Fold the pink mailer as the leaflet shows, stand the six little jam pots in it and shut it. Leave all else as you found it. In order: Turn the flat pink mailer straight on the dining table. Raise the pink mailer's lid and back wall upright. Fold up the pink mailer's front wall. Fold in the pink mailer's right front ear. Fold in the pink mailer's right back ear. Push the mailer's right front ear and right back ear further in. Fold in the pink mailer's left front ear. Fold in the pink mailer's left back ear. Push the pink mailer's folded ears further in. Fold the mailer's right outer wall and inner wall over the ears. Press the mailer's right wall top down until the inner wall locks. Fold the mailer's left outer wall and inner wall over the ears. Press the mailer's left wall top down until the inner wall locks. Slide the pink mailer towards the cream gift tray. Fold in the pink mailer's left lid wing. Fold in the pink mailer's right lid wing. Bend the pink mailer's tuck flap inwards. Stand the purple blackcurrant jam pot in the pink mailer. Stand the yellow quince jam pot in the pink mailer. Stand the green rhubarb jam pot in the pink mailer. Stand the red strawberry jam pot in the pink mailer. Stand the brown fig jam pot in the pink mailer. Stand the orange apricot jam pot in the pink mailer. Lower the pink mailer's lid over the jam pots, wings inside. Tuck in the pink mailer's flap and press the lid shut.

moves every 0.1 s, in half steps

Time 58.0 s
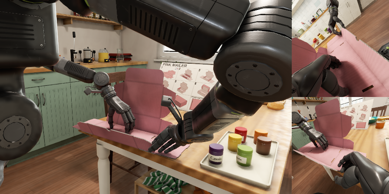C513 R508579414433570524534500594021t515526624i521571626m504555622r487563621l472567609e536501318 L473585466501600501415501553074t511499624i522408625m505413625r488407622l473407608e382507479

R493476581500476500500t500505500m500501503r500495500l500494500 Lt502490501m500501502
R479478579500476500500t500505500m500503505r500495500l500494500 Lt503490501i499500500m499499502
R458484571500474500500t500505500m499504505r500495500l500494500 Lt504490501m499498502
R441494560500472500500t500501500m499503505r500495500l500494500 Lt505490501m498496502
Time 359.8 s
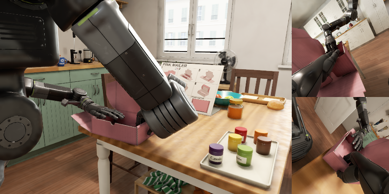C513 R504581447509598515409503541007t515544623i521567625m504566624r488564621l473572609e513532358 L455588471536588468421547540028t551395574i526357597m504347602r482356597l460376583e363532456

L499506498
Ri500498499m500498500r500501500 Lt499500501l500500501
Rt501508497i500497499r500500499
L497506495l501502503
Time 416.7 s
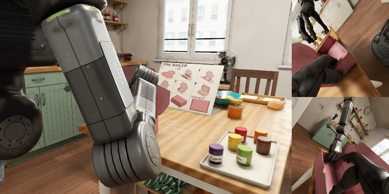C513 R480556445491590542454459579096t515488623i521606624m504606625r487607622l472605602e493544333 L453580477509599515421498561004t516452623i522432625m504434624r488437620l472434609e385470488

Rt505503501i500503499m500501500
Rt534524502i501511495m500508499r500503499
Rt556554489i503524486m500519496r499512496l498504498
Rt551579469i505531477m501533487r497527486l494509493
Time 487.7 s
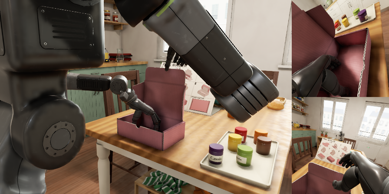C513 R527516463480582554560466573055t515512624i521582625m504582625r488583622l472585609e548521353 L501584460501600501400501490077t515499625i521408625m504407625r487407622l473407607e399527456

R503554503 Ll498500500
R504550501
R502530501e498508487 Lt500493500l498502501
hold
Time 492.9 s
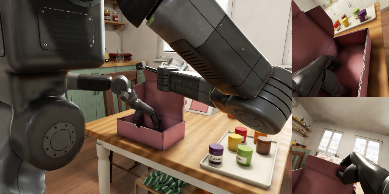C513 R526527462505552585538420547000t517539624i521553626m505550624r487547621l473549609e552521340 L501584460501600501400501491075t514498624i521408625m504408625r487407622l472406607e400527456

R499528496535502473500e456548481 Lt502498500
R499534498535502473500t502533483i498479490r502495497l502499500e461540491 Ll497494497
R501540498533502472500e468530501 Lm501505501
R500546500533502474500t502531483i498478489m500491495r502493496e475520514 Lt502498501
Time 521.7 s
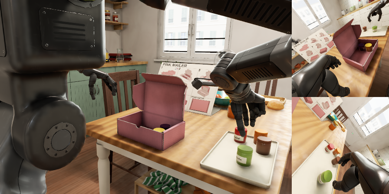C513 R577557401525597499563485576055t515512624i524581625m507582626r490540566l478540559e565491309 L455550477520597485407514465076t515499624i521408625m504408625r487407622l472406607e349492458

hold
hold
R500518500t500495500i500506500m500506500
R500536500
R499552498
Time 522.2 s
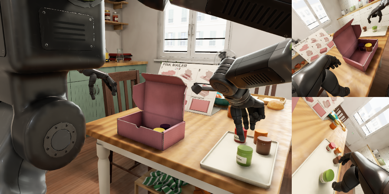C513 R577562401525597498563485576064t515508624i524587625m507587626r490540566l478540559e565492309 L455550477520597485407514465076t515499624i521408625m504408625r487407622l472406607e349492458

R499552498
R500548500
R500542500
R500538500
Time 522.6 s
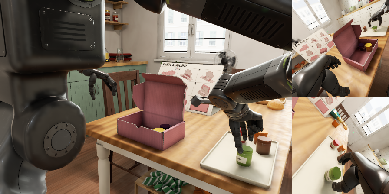C513 R577571401525597498563485576066t515507624i524587625m507587625r490540566l478540559e564497311 L455550477520597485407514465076t515499624i521408625m504408625r487407622l472406607e349492458

R501532498
R500520500
hold
R500500500
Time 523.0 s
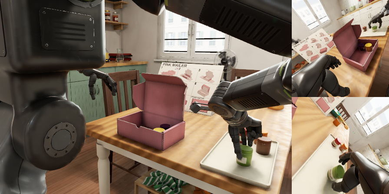C513 R577575401525597498563485576066t515507624i524587625m507587625r490540566l478540559e563499312 L455550477520597485407514465076t515499624i521408625m504408625r487407622l472406607e349492458

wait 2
Rt500506500i500494500m500494500
Rt500512500i500488500m500489500
Rt500512500i500487500m500488500
Rt500511500i500488500m500488500
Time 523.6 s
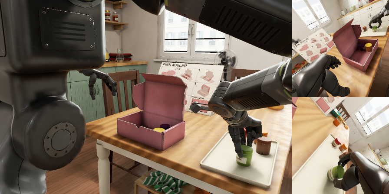C513 R577575401525597498563485576042t515518625i524574625m507576626r490540566l478540559e563499311 L455550477520597485407514465076t515499624i521408625m504408625r487407622l472406607e349492458

Rt500508500i500495500m500499500
Rt500498500i500501500m500499499
Rt501503499i499499500m500496499
Rt501508498i499496499m499493498r500500497l501500498
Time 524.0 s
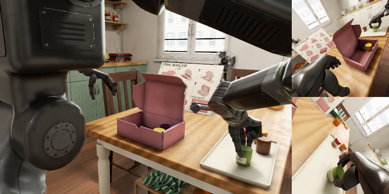C513 R577575401525597498563485576040t515519624i524573625m507574625r490540566l478540559e563499311 L455550477520597485407514465076t515499624i521408625m504408625r487407622l472406607e349492458

Rt501513498i499494499m499493498
Rr500500497l501501497
Ri500494499m500492498r500500497
Rt500512497l500500498
Rr500500497l500500498
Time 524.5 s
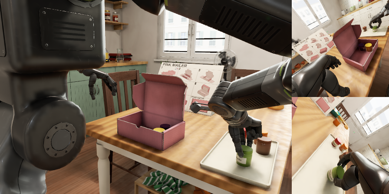C513 R577575401525597498563485576038t515520624i524571625m506573625r490540561l479540555e563499311 L455550477520597485407514465076t515499624i521408625m504408625r487407622l472406607e349492458

Rl500500498
R500486500t500513498r500501497l500501498
R500466500e507480498
R500442500r500501498l500501498
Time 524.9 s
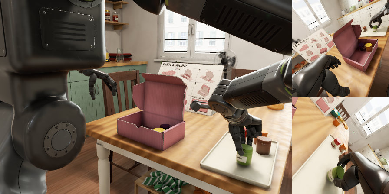C513 R577572401525597498563485576038t515520624i524571625m506573625r490541558l478541553e563498311 L455550477520597485407514465076t515499624i521408625m504408625r487407622l472406607e349492458

R500428500
R500426500
R500436500r500501499l500500499
R500456500
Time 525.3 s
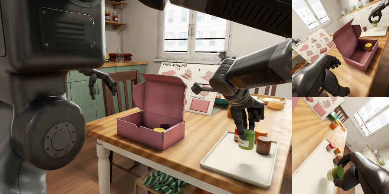C513 R577559401525597499563485576038t515520624i524571625m506573625r490541557l478542551e565492309 L455550477520597485407514465076t515499624i521408625m504408625r487407622l472406607e349492458

R500478500
hold
R500498500
hold
R496498501
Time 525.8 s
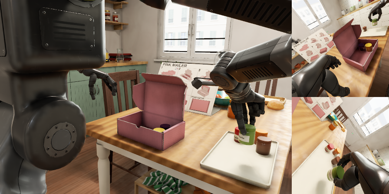C513 R577557401525597498563485576038t515520624i524571625m506573625r490542556l478542551e565491308 L455550477520597485407514465076t515499624i521408625m504408625r487407622l472406607e349492458

R477496508500494500500
R449496516500486500500
R422494525500478500500
R401494531500472500500e502516530
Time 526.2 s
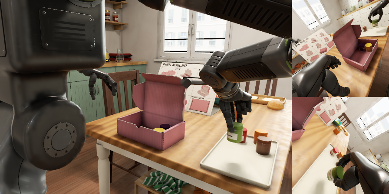C513 R566556405525597501555485582037t515520624i524571625m506573625r490542556l478542551e565493310 L455550477520597485407514465076t515499624i521408625m504408625r487407622l472406607e349492458

R392492535500470500500
R389492536500470500500
R390492534500470500500
R392494535500470500500
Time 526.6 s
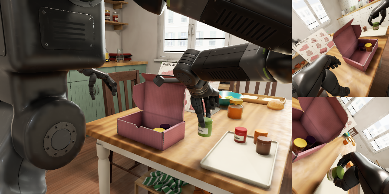C513 R545555412525597506537485592037t515520624i524571625m506573625r490542556l478542551e565498318 L455550477520597485407514465076t515499624i521408625m504408625r487407622l472406607e349492458

R394494540500472500500e493534565
R396496549500474500500
R403496561500478500500
R410498572499482502500
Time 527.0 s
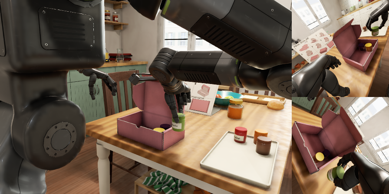C513 R526555422524597510521485597037t515520624i524571625m506573625r490542556l478542551e563506332 L455550477520597485407514465076t515499624i521408625m504408625r487407622l472406607e349492458

R415500577499484502500e470534604
R416500580500484500500e465528604
R417500578500484500500e460524601
R420504574502486501500e454522593
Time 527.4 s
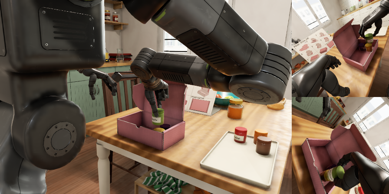C513 R509555438523597512511485598037t515520624i524571625m506573625r490542556l478542551e556512352 L455550477520597485407514465076t515499624i521408625m504408625r487407622l472406607e349492458

R437520567502488501500
R460540559502492501500i499495499m501493499r499501499
R491556545
R515562536
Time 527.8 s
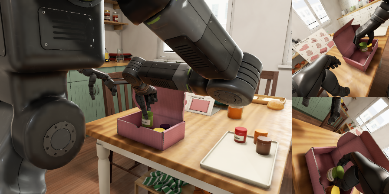C513 R502563449522597513507485599038t515520624i524571625m507574626r489543556l478542551e548516363 L455550477520597485407514465076t515499624i521408625m504408625r487407622l472406607e349492458

R530554532
R535540535e496498507
R532530534
R527526529
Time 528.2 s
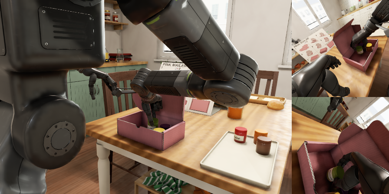C513 R508571456522597513507485599038t515520624i524571625m507574626r489543556l478542551e547517364 L455550477520597485407514465076t515499624i521408625m504408625r487407622l472406607e349492458

R516526517500498500500
R509524505
R502516499
hold
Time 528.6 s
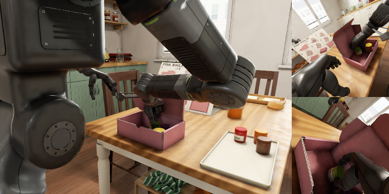C513 R510575458522597513506485599037t515520624i524571625m507573626r489543556l478542551e546518365 L455550477520597485407514465076t515499624i521408625m504408625r487407622l472406607e349492458

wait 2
Rt501510498i499496499m499494498
Rt500503500i500499500m500498500
Rt500499500i500501500m500501500
Rt500499500i500502500m501502500
Rt500498500i500502500m500502500
Rt500498500i500502500m500502500
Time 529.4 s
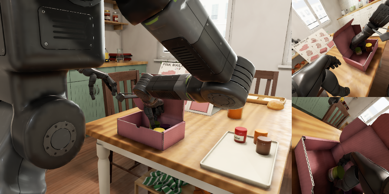C513 R510576458522597513506485599042t514518624i524573625m507576626r489543556l478542551e546518365 L455550477520597485407514465076t515499624i521408625m504408625r487407622l472406607e349492458

Rt500495500i500506500m500505500r500499501l500499501
Rt500494500i500508500m500506499r500499502
Rt501496500r500500505l501498505
Rm499502500r500499504l501499504
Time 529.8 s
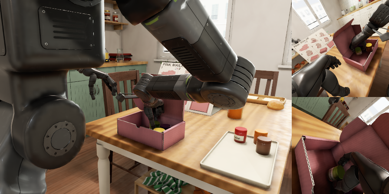C513 R510576458522597513506485599054t515512624i524580625m507582625r490542558l478540553e546518365 L455550477520597485407514465076t515499624i521408625m504408625r487407622l472406607e349492458

R501494498r500499507
R499476496l501499504
R494456492r500499504l501499504
R482444476
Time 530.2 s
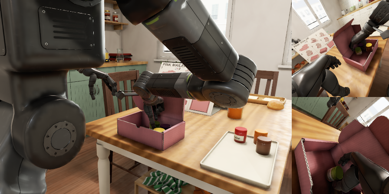C513 R509572457522597513506485599055t515512624i524581625m506582626r490540565l479539558e547517364 L455550477520597485407514465076t515499624i521408625m504408625r487407622l472406607e349492458

R474446459e515488492
R483454437494500505500e528484475
R509462421489498509500e540476456
R542472412483496514500e556462431
